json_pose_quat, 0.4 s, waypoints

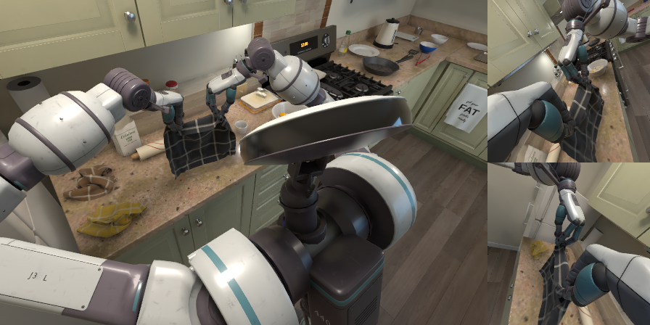R 616 -136 1255, 6 10 -99, 50 86 12, 0, tips 21 48 153, 30 65 155, 8 60 154. L 616 34 1262, 8 -11 -99, -56 82 -13, 0, tips 18 -51 153, 30 -61 154, 6 -67 155. Base. Camera -66 287 1796, 55 -45 -71, -60 -80 4
{"right": {"position": [0.616, -0.136, 1.255], "rotation": [0.017, 0.259, 0.964, 0.058], "gripper": 0.000, "thumb": [0.021, 0.048, 0.153], "index": [0.030, 0.065, 0.155], "middle": [0.008, 0.060, 0.154]}, "left": {"position": [0.616, 0.034, 1.262], "rotation": [0.024, -0.296, 0.953, -0.063], "gripper": 0.000, "thumb": [0.018, -0.051, 0.153], "index": [0.030, -0.061, 0.154], "middle": [0.006, -0.067, 0.155]}, "base": [0.000, 0.000, 0.000]}

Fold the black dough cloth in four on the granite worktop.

{"right": {"position": [0.606, -0.141, 1.272], "rotation": [0.019, 0.272, 0.960, 0.064], "thumb": [0.026, 0.084, 0.137], "index": [0.028, 0.042, 0.143], "middle": [0.007, 0.049, 0.148]}, "left": {"position": [0.599, 0.030, 1.278], "rotation": [0.024, -0.296, 0.952, -0.067], "thumb": [0.026, -0.085, 0.137], "index": [0.028, -0.039, 0.144], "middle": [0.007, -0.055, 0.149]}}
